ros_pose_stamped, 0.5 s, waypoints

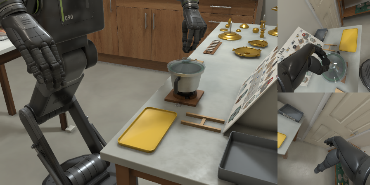R 423 -378 320, 0 0 -100, 100 0 0, 96, tips 15 -12 123, 21 106 124, 4 106 125, -13 107 122, -28 104 102. L 411 238 220, -8 -12 -99, -84 54 0, 26, tips 15 -23 124, 24 -64 126, 6 -64 125, -10 -43 56, -22 -42 51. Base. Camera 991 -700 584, -59 67 -46, 76 65 -3
right_pose: {position: {x: 0.4235, y: -0.3785, z: 0.3203}, orientation: {x: -0.707, y: -0.708, z: 0.001, w: 0.000}}
right_gripper: {position: 0.0960}
right_thumb: {thumb_x: 0.0150, thumb_y: -0.0120, thumb_z: 0.1231}
right_index: {index_x: 0.0211, index_y: 0.1056, index_z: 0.1242}
right_middle: {middle_x: 0.0040, middle_y: 0.1063, middle_z: 0.1253}
right_ring: {ring_x: -0.0125, ring_y: 0.1067, ring_z: 0.1216}
right_little: {little_x: -0.0281, little_y: 0.1044, little_z: 0.1022}
left_pose: {position: {x: 0.4114, y: 0.2384, z: 0.2195}, orientation: {x: 0.478, y: -0.875, z: 0.033, w: 0.062}}
left_gripper: {position: 0.0260}
left_thumb: {thumb_x: 0.0147, thumb_y: -0.0227, thumb_z: 0.1245}
left_index: {index_x: 0.0242, index_y: -0.0637, index_z: 0.1255}
left_middle: {middle_x: 0.0057, middle_y: -0.0637, middle_z: 0.1252}
left_ring: {ring_x: -0.0100, ring_y: -0.0432, ring_z: 0.0558}
left_little: {little_x: -0.0219, little_y: -0.0417, little_z: 0.0509}
base: {forward: 0.0000, left: 0.0000, turn_left: 0.000}

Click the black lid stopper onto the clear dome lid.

right_pose: {position: {x: 0.4234, y: -0.3785, z: 0.3203}, orientation: {x: -0.707, y: -0.708, z: 0.001, w: 0.001}}
left_pose: {position: {x: 0.4127, y: 0.2386, z: 0.2162}, orientation: {x: 0.478, y: -0.876, z: 0.033, w: 0.062}}
left_gripper: {position: 0.0114}
left_thumb: {thumb_x: 0.0157, thumb_y: -0.0441, thumb_z: 0.1192}
left_index: {index_x: 0.0226, index_y: -0.0542, index_z: 0.1227}
left_middle: {middle_x: 0.0053, middle_y: -0.0531, middle_z: 0.1213}
left_ring: {ring_x: -0.0101, ring_y: -0.0435, ring_z: 0.0557}
left_little: {little_x: -0.0216, little_y: -0.0417, little_z: 0.0509}
